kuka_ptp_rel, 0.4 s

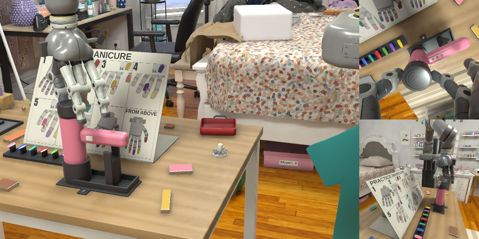R joints -17 61 16 64 -36 68 -141, 682 298 206, 1 -1 -100, -91 40 -1, 51, tips 0 -42 176, 30 95 176, 0 32 178, -30 94 176. Torso joints 884. Base. Camera -10 1156 558, 41 -84 -35, -90 -43 -2

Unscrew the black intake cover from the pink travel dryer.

PTP_REL {A1 -0.18, A2 0.37, A3 -0.06, A4 -0.09, A5 -0.05, A6 -0.33, A7 0.33}
GRIP(35.6)
